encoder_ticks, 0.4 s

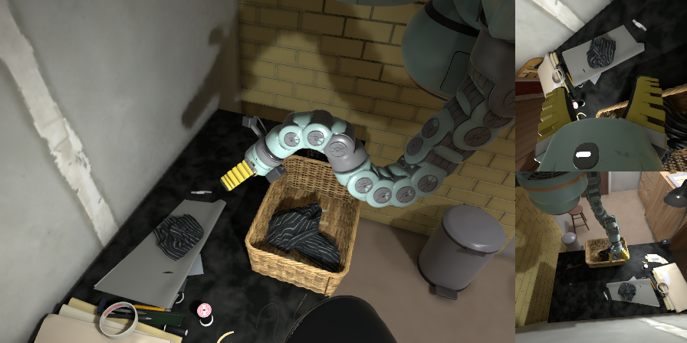R joints 76 9 -10 31 -21 -36 -158, 374 -445 244, 16 -61 -78, -91 22 -36, 76. Torso joints 649. Camera 892 -209 818, -67 -25 -70, -35 94 0
2910,2149,1929,2398,1806,1637,254,76,649

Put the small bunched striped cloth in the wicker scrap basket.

2944,2212,1950,2316,1897,1685,163,75,649
